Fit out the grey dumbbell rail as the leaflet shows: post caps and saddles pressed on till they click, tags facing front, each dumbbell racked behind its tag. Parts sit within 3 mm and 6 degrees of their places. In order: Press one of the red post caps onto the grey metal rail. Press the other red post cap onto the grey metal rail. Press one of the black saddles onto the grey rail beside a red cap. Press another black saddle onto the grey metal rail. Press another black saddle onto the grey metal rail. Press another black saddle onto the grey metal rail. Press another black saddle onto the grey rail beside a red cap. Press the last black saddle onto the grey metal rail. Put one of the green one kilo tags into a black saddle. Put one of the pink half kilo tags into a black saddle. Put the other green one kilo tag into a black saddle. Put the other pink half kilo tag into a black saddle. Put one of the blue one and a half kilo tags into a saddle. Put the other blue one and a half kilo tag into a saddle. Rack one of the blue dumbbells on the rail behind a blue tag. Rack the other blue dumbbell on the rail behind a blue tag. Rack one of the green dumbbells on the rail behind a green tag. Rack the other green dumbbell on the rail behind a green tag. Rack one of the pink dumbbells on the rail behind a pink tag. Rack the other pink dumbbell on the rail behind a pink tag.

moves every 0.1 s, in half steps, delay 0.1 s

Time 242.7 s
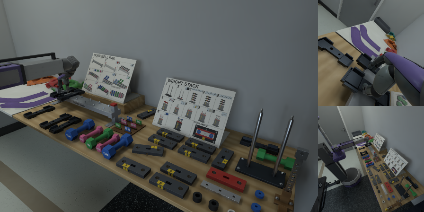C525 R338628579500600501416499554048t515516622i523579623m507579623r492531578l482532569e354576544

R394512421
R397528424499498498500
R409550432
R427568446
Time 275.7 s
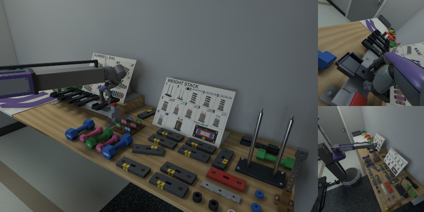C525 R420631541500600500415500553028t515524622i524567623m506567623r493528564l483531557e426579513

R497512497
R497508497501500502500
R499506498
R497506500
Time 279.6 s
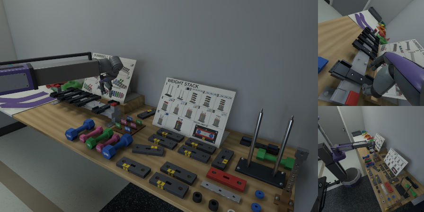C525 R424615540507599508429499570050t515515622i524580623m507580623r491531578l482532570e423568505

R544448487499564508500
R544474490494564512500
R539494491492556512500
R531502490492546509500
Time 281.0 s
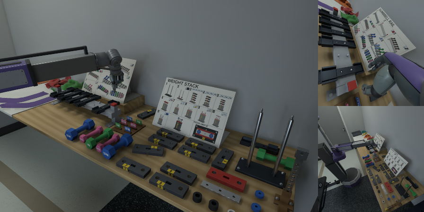C525 R436607536500600500485500599050t515515622i524580623m507580623r491531579l482532570e423559495

B501492500
B501485500
R502498499 B501478500
B502472500
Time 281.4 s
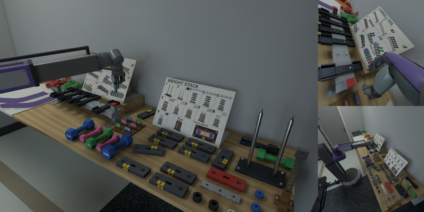C525 R440607535500600500485500599050t515515622i524580623m507580623r491531579l482532570e426559494

B502467500
B503461500
B503455500
B504449500
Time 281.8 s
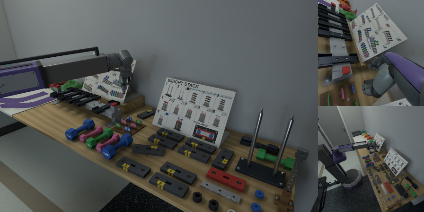C525 R453606529500600500485500599050t515515622i524580623m507580623r491531579l482532570e438558489

B503444500
B504440500
B504437499
B505434499
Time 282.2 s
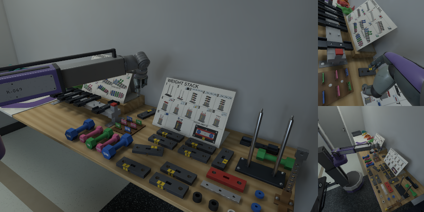C525 R475607519500600500485500599050t515515622i524580623m507580623r491531579l482532570e459558480

B505430500
B505427500
B504425500
B505424500
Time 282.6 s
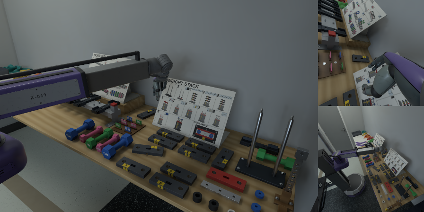C525 R502607508500600500486500599050t515515622i524580623m507580623r491531579l482532570e485558468

B505424500
B505422499
B505423499
B505424500
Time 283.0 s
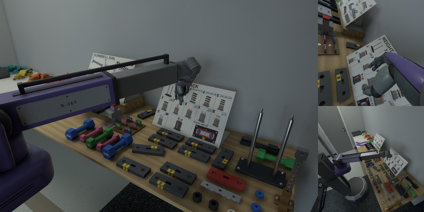C525 R531607495500600500486500599050t515515622i524580623m507580623r491531579l482532570e515558455

B505425500
B505427500
B505429500
B505432500
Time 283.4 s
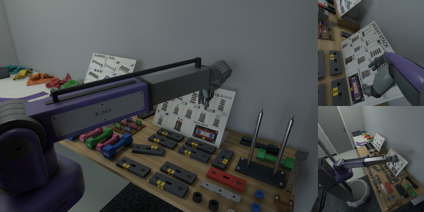C525 R560607482500600500486500599050t515515622i524580623m507580623r491531579l482532570e543558443

B504435500
B504439500
B504443499
B504447499
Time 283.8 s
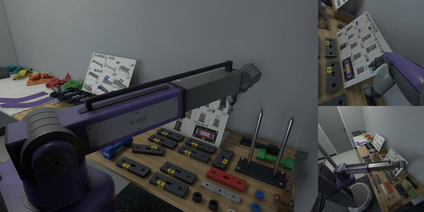C525 R584607472500600500486499599050t515515622i524580623m507580623r491531579l482532570e568558432

B503453500
B502459500
B502464500
B502470500
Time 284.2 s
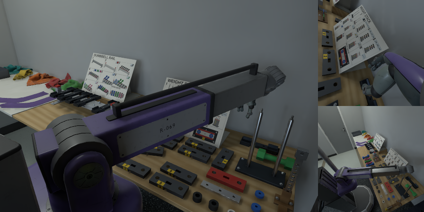C525 R602607464500600500486499599050t515515622i524580623m507580623r491531579l482532570e587558423

B502476500
B501483500
B501489500
hold
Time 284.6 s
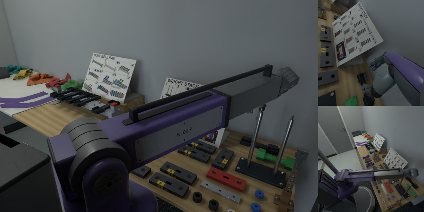C525 R610607460500600500486499599050t515515622i524580623m507580623r491531579l482532570e596558419

hold
hold
hold
hold
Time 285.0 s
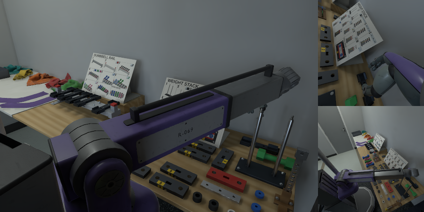C525 R610607460500600500486500599050t515515622i524580623m507580623r491531579l482532570e597558419

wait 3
R504498502500504497500
R509498505502512496500
R517498512501524492500
R526500520500534490500
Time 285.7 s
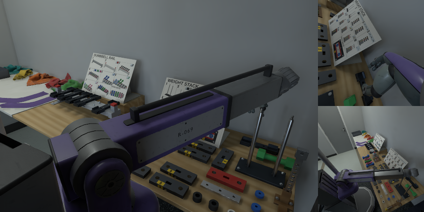C525 R612607461502600501491499600050t515515622i524580623m507580623r491531579l482532570e597558419

R538512528499546486500
R548528533498556481500
R552550538495562478500
R550568539494562477500
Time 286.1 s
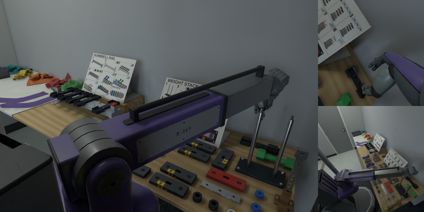C525 R620611467511599497525501597050t515515622i524580623m507580623r491531579l482532570e592561424

R546586537494556479500
R541592531493548482500
R530594522494536487500
R518594516495524491500
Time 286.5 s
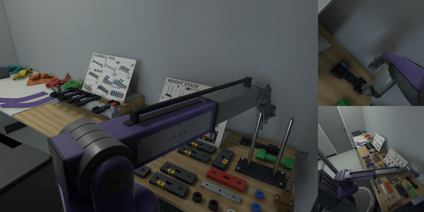C525 R630628474519597486558500581050t515515622i524580623m506580623r491531579l482532570e589575438

R509586508
R503574503499504498500
R499552498
R499532498
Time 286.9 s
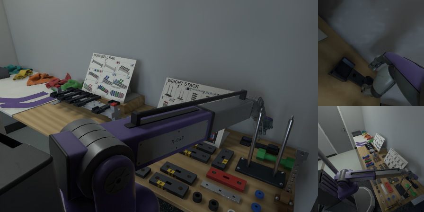C525 R632645475520596482565500576050t515515622i524580623m506580623r491531579l482532570e588591443

hold
R500502497
hold
hold
R499498498
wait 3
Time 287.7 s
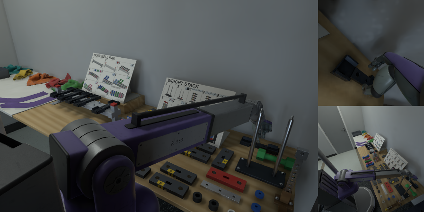C525 R632648475521596482564500576050t515515622i524580623m506580623r491531579l482532570e588595443

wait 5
R501506494500500497500
R502516493
R501526494
R499532496
R499530498
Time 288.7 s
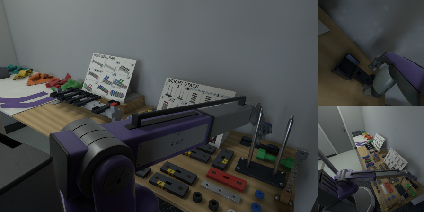C525 R632651474522596482564500576050t515515622i524580623m506580623r491531579l482532570e588598443

R499522498
R499510498
hold
hold
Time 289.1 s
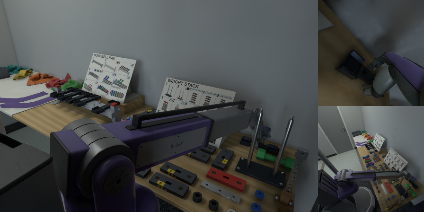C525 R632656474522596482564500576050t515515622i524580623m506580623r491531579l482532570e588602443

R499498498t500501500i500497500m500498500
Rt500505500i500494500m500495500
R499500498t500508500i500491500m500492500
Rt500511500i499489500m500490500
Ri499489500m500489500
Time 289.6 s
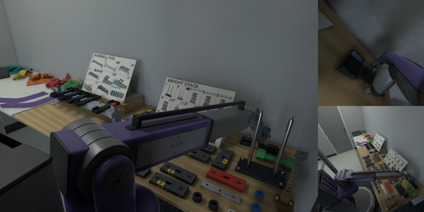C525 R632657474522596482564500576039t515520622i524573623m506574623r491531579l482532570e588602443

Rt500506500i500495500m500498500
Rt501502499i500499500m500498499r500500499
Rt502513496i499495499m499495498r500499496l501500498
Rt502521493i498490498m499489496l501499496
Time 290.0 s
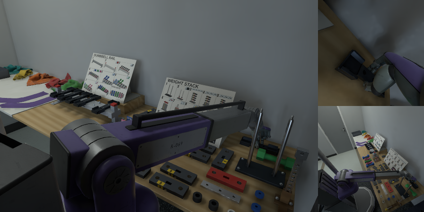C525 R632657474522596482565500576032t515523622i524569623m507571623r491531578l482532570e588602443

Rt502523492i498488497m499488496r500499496l502499496
Rt502524492i499485496m500486495r500499496l502499496
Rr500499496l502500496
Ri499486497r500499496l501499496
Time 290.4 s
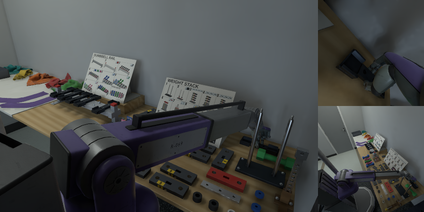C525 R632657474522596482564500576029t515525622i524567623m506569623r492530574l483531565e588603443

Ri498487497m499487496r500499496l501499496
Rr500499496l500499496
hold
R499494498r500499496
R499488498r500499496l500501499
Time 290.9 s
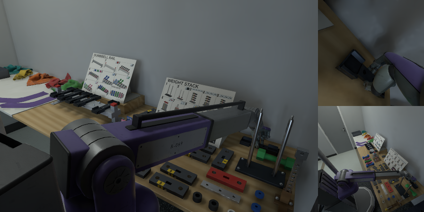C525 R632657474522596482564500576029t515524622i524567623m506569623r492529569l484530559e588603443

R499478498
R499464498
R499450498r500500497l500501499
R500434497
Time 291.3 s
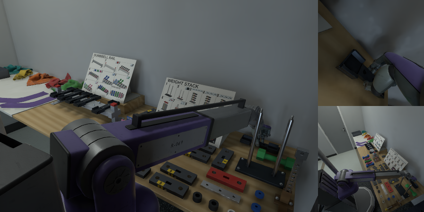C525 R632653474522596482564500576029t515524622i524567623m506569623r492528566l483531558e588599443

R502426499
R500420500
R499418498
R499418498t501524492r500501498
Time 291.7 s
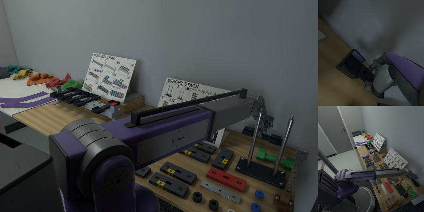C525 R632639474522596482564500576029t515524622i524567623m506569623r492528565l483531556e588588442

R499430498
R499444498
R499456498
R500470497
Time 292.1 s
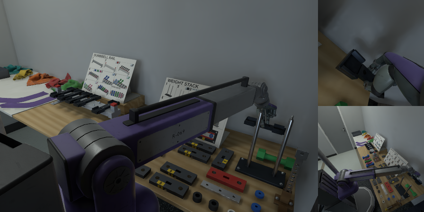C525 R632625474522596482564499576029t515524622i524567623m506569623r492529564l483531556e588575442

R499482498
hold
R499496498
hold
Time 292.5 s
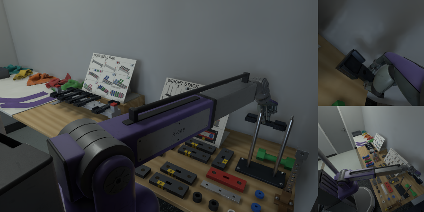C525 R632622474522596482564500576029t515524622i524567623m506569623r492529564l483531556e588572442

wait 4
R499488498500502500500
R499476498500504500500
R493454498500512500500
R486436496500522500500
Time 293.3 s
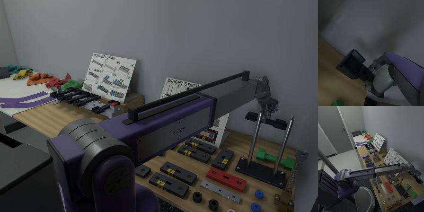C525 R632619474521596482566500575029t515524622i524567623m506569623r492529564l483531556e588570443

R479416494500536500500
R471406490500548500500
R463398486499560498500
R456400481499566498500
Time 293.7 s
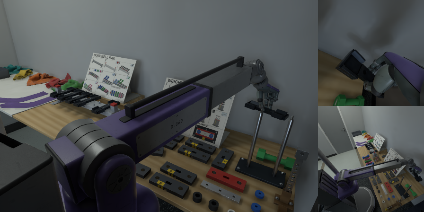C525 R627602473515596477584499554029t514524622i524567623m506569623r492529564l483531556e582557447

R449400475497568500500
R443402469498568501500
R437416464498568501500
R433434459497570500500
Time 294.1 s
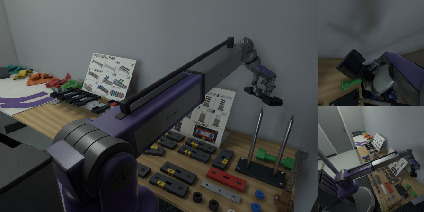C525 R616583467503596473599499510029t514524622i524567623m506569623r492529564l483531556e573540455

R428454453496570501500
R424476448497568503500
R424500448497562503500
R431520450498556501500
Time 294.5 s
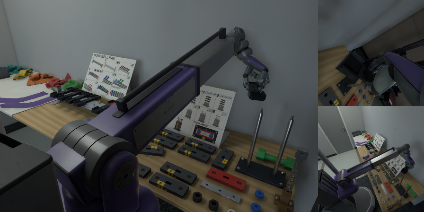C525 R601575458490596474593500463029t514524622i524567623m506569623r492529564l483531556e565532458

R443544459500544500500
R458562467503532497500
R475582482500518500500
R490596490497508505500
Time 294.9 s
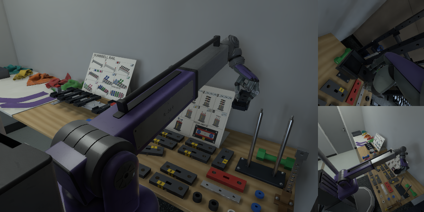C525 R591585451485597479579499439029t514524622i524567623m506569623r492529564l483531556e560539456

R497600497495502507500
R500596497
R499584498
R499570498
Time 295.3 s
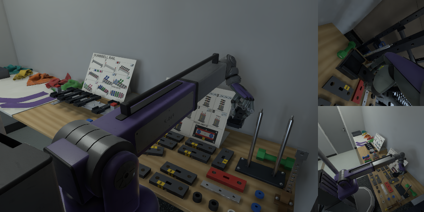C525 R590606451482596477578500438029t514524622i524567623m506569623r492529564l483531556e560557457

R499550498
R500530497
R500512497
hold
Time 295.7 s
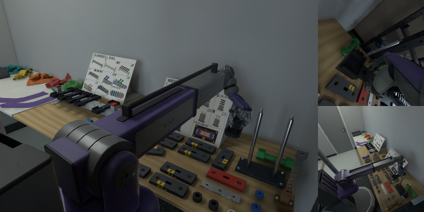C525 R590615451482596477578500438029t514524622i524567623m506569623r492529564l483531556e560566456

hold
hold
B500501500
B500505500
B500510500
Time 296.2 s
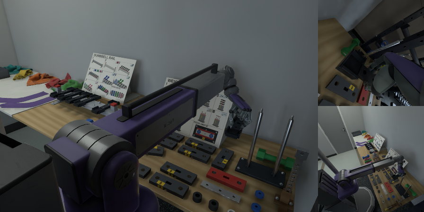C525 R590616451482596477578500438029t514524622i524567623m506569623r492529564l483531556e560567456

B500516500
B499522500
B499528500
B499533500
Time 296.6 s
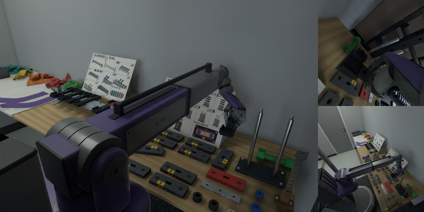C525 R583616454482596477578500438029t514524622i524567623m506569623r492529564l483531556e554567459

B499538501
B499543501
B499548500
B498553500
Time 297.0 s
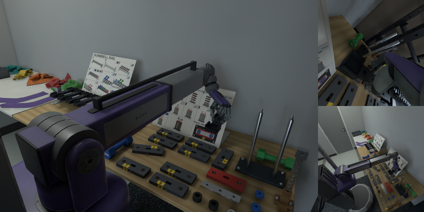C525 R568616461482596477578500438029t514524622i524567623m506569623r492529564l483531556e540567466

B498558500
B498561501
B499564501
B498567500
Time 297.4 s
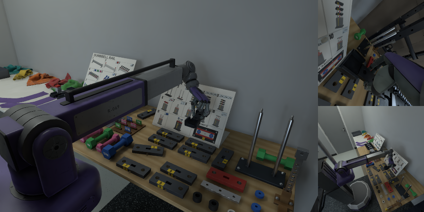C525 R546616472482596477578500438029t514524622i524567623m506569623r492529564l483531556e519567476

B498571500
B498572501
B498574501
B498576500
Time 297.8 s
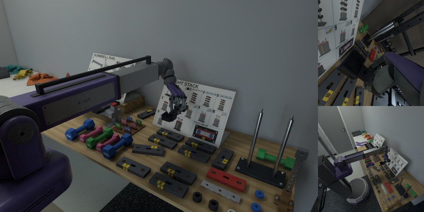C525 R520615485482596477579500438029t514524622i524567623m506569623r492529564l483531556e493567489

B498578500
B498578501
B498579501
B498579501
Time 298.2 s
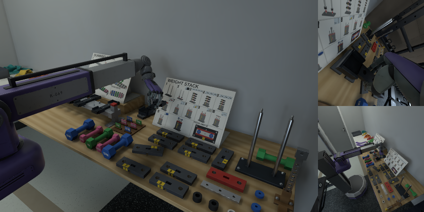C525 R491616499482596477579500438029t514524622i524567623m506569623r492529564l483531556e465567503

B498577500
B498577500
B498575501
B498574501
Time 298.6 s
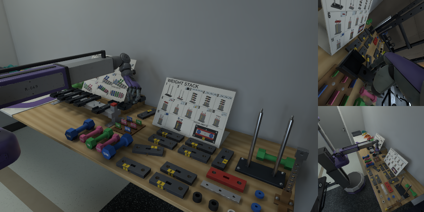C525 R462616513482596477579500438029t514524622i524567623m506569623r492529564l483531556e435567517

B498571500
B498569500
B498566501
B498562501
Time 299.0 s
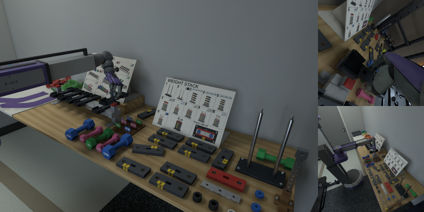C525 R435615526482596477579500438029t514524622i524567623m506569623r492529564l483531556e408567530

B498558500
B498554500
B499550500
B499545501
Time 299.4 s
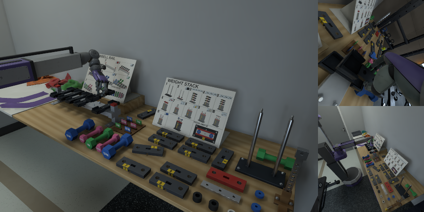C525 R413615536482596477579500438029t514524622i524567623m506569623r492529564l483531556e386567540

B499540501
B499535500
B499530500
B499524500
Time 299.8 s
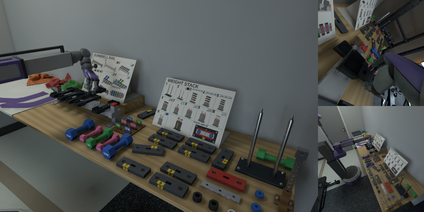C525 R399615543482596477579500439029t514524622i524567623m506569623r492529564l483531556e370567548

B500518500
B500513500
B500507500
hold
